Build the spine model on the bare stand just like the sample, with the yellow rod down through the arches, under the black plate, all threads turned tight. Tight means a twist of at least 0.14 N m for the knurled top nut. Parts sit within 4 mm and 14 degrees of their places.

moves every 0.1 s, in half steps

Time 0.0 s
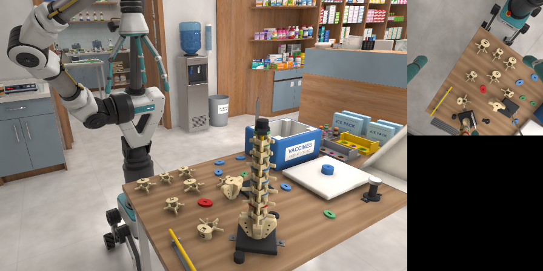C521 R452538459500600500583500555175t500404700i583548700m417548700e373508463

R501498503
R501490503t500506500i495497500m505497500
R503484504t500512500i490494500m510494500e501494507
Rt500511500i490494500m510494500
Rt500511500i491495500m509495500
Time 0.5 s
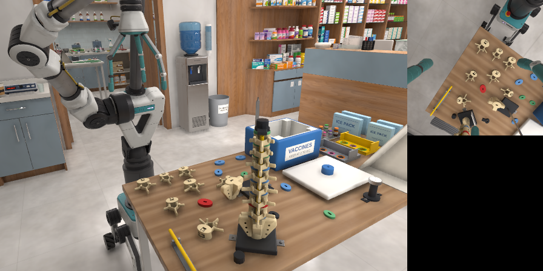C521 R452537459500600500583500555156t500415700i573542700m427542700e374507464

Rt500511500i490495500m510495500
Rt500511500i491495500m509495500
Rt500511500i491495500m509495500
Rt500511500i491494500m509494500
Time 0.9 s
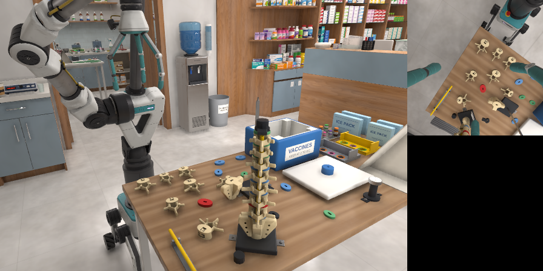C521 R452537459500600500583500555132t500428700i563536700m437536700e374506464

Rt500511500i491494500m509494500
Rt500511500i490494500m510494500
R500498504t500511500i490495500m510495500
R501496507t500511500i490495500m510495500
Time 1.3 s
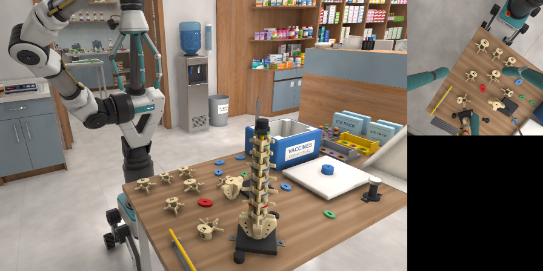C521 R452537459500600500583500555098t500445700i549528700m451528700e374506464

Rt500512500i490494500m510494500
Rt500501500i499499500m501499500
Rt500510498i487492498m513492498
Rt500503500i497499500m503499500
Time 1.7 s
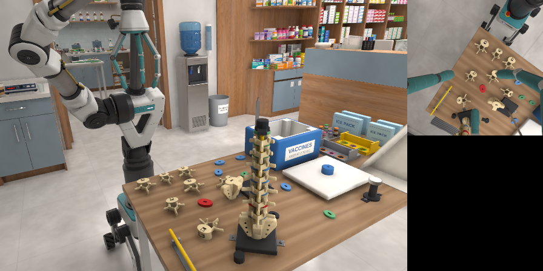C521 R452537459500600500583500555078t500455699i539523699m461523699e374506464

Ri497498500m503498500
Ri502501501m498501501
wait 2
R501498503
R501500503e495498496
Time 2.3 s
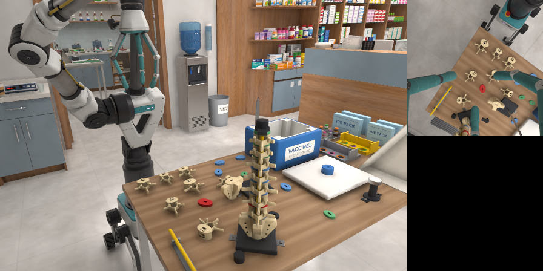C521 R452537459500600500583500555072t500457700i537521700m463521700e374506464

Re493494497
Re490490497
Re490490497
Re490488497
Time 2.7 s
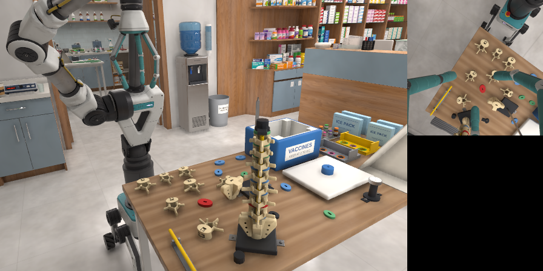C521 R452537459500600500583500555072t500457700i537521700m463521700e373504465

Re489484499
Re487480498
R501500503e487478500
Re487476500
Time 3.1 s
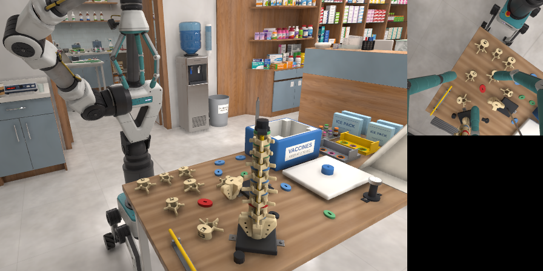C521 R452537459500600500583500555072t500457700i537521700m463521700e371501465

Re486474502
Re486470502
Re484468501
Re484466501
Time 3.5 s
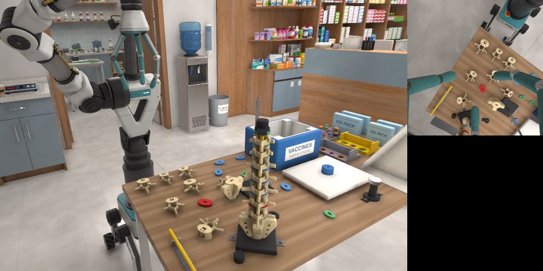C521 R452537459500600500583500555072t500457700i537521700m463521700e369495466

Re484464501
Re485464504
Re486464502
Re486464502
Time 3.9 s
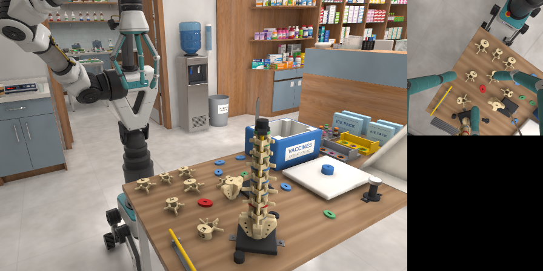C521 R452537459500600500583500555072t500457700i537521700m463521700e367489467

Re486462502
Re488462501
Re488462501
Re489464499
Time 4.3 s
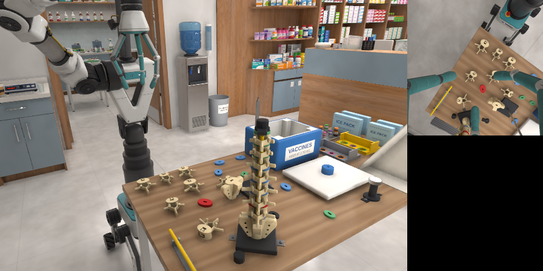C521 R452537459500600500583500555072t500457700i537521700m463521700e366482468

Re489464499
Re489464499
Re489464499
Re490464497
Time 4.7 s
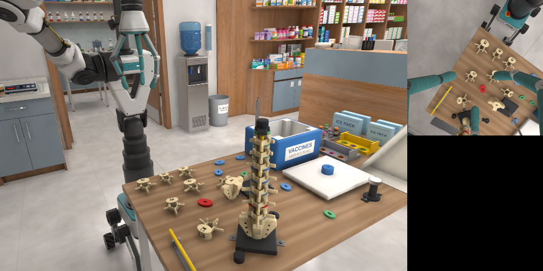C521 R452537459500600500583500555072t500457700i537521700m463521700e365476468

R500496504e490462497
Re492462498
Re493464497
Re493464497
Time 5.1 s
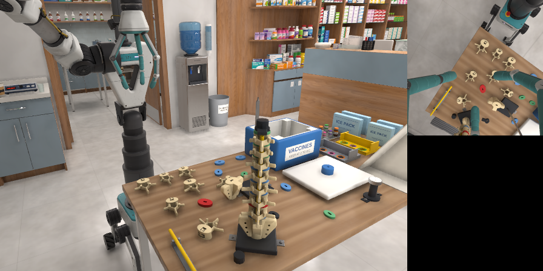C521 R452537459500600500583500555072t500457700i537521700m463521700e364469468

Re494464495
Re494462495
Re496462494
Re496462494
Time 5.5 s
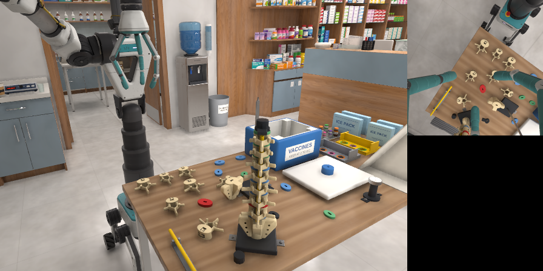C521 R452537459500600500583500555072t500457700i537521700m463521700e364463468

Re496466494
Re496470494
R501496503e496476494
Re496478494
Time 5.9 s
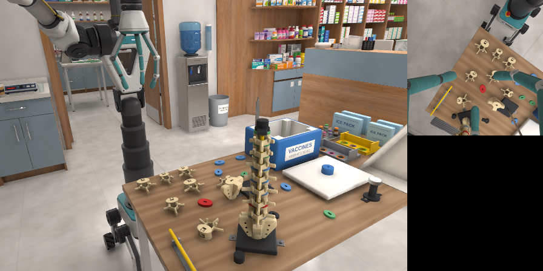C521 R452537459500600500583500555072t500457700i537521700m463521700e364457467

Re496482494
Re495484496
Re495486496
hold
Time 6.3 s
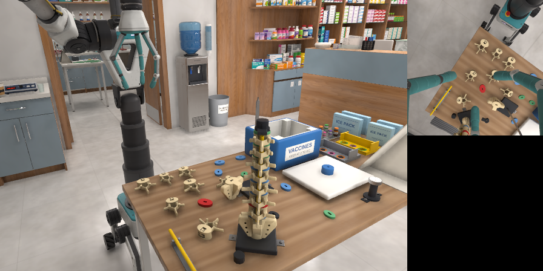C521 R452537459500600500583500555072t500457700i537521700m463521700e364454467

Re495492496
R500496504
hold
hold
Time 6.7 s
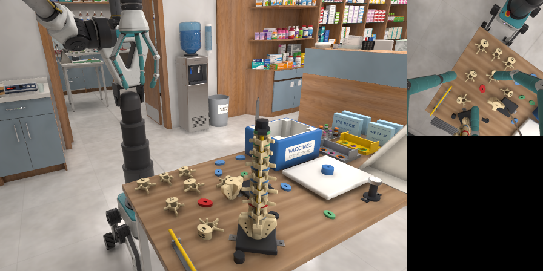C521 R452537459500600500583500555072t500457700i537521700m463521700e364452466

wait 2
R500496504501500498500
R503500508504498497500
R504504515509498495500
R507508523514496494500e489516490
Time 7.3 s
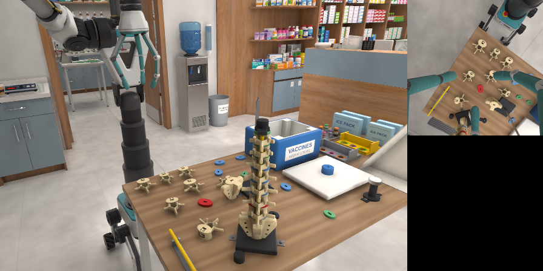C521 R453537460501600503583497556072t500457700i537521700m463521700e364453466

R510510534522494491500e484522488
R512512544528494487500e481532484
R514512549535492482500e474542481
R519510553542492478500e468552478
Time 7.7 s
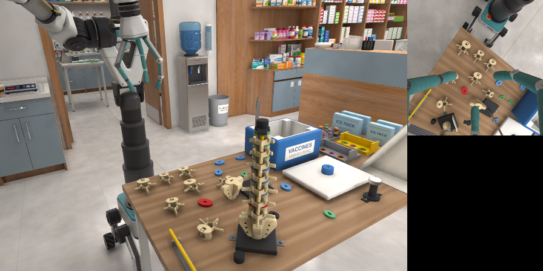C521 R455539467507598516581485557072t500457700i537521700m463521700e361457464

R521506557547492472500e464558478
R526498557551494467500e459564478
R529488554554496462500e454568480
R537474547554498453500e449574482
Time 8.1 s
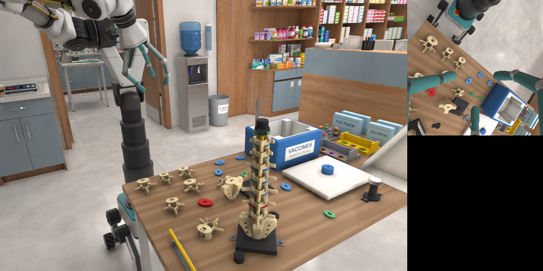C521 R459539477521588542573457553072t500457700i537521700m463521700e356466461

R546458538552500443500e445578485
R556440527546502431500e443572490
R564420515535504422500e442562496
R569404500523508416500e442554501
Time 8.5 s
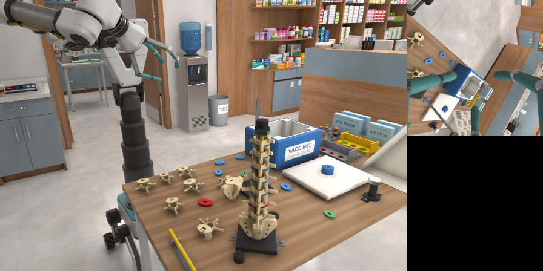C521 R471527484550558564548420535072t500457700i537521700m463521700e348476459

R570394487508514413500e445546504
R568392475499522415500e446542507
R561394461490528420500e446534510
R550402446483536425500e447532512
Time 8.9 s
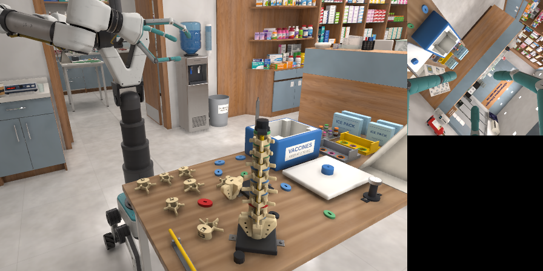C521 R483508479577528557510406533072t500457700i537521700m463521700e341482459

R539416432478542436500e449530513
R527436420474548448500e448530515
R514458411471552459500e447530517
R501486410468552474500e449530518
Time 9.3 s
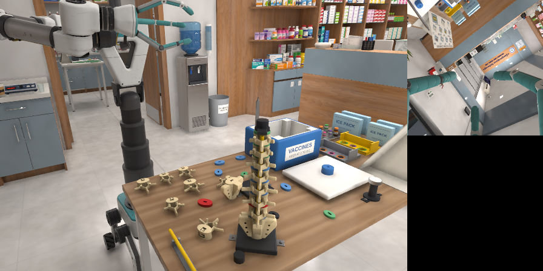C521 R489497464594509532493411545072t500457700i537521700m463521700e334485461

R489514413466552488500e448530520
R480540422462548504500e448528520
R476566440460542519500e458522518
R478580458454534531500e472518513
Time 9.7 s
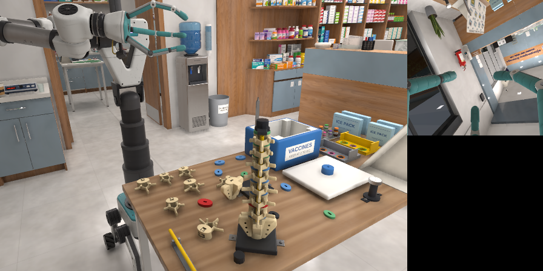C521 R487502450599512508505420560072t500457700i537521700m463521700e327489464

R489584477449526542500e492512503
R499578493446516552500e514496494
R508566497447512559500e535486483
R508554497453508562500e552480479
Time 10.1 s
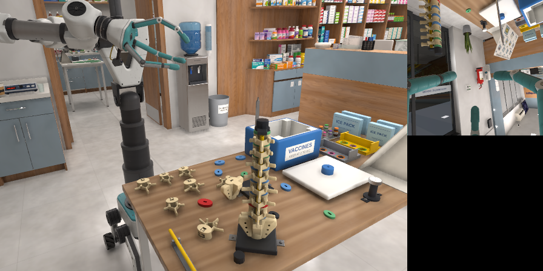C521 R486517445592538488532448579072t500457700i537521700m463521700e328490463

R502544496459506562500e560478478
R491542496467504564500e561476478
R480540495475504566500e561472480
R467542491488508567500e566466483
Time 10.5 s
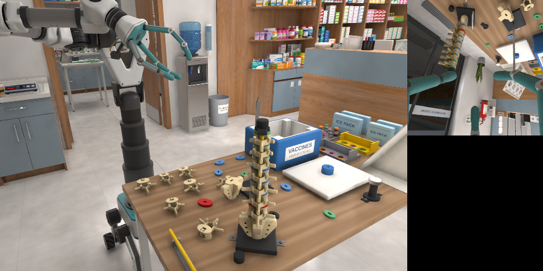C521 R483526443573564477547477585072t500457700i537521700m463521700e338487460

R456542485503514568500e566454487
R446538483515522565500
R443528486525528559500
R441516494529532554500e557442501
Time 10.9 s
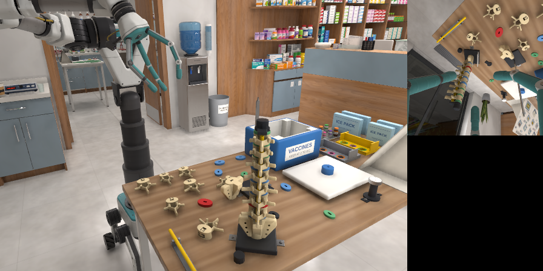C521 R473534439545586477562489578072t500457700i537521700m463521700e348479458

R443504504532532549500e553440505
R447492512530530543500e547440509
R450484520528526538500e541446511
R455478525526522534500e537452511
